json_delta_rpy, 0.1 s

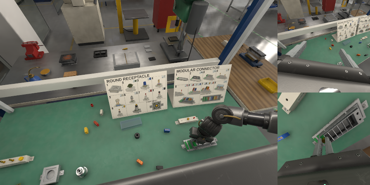R 286 -390 68, 0 0 -100, -46 -89 0, 11. L 307 508 474, 77 -41 -49, -53 -84 -13, 110. Base. Head -11 52. Camera 124 -14 829, 61 -12 -79, -19 -98 0

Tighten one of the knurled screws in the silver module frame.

{"right": {"rotation": {"roll": 0.0, "pitch": 0.0, "yaw": -12.0}, "grip": 0.00}}
